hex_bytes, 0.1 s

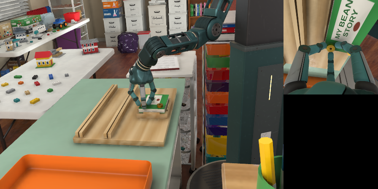R -33 498 1084, 0 100 0, 89 0 -46, 28, tips 0 -22 152, 20 11 153, -19 11 153. Base. Camera 1340, -3 39 92, 100 8 0

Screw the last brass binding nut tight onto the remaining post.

8028078007F87FE579E298008128007EE804801813804801800800800
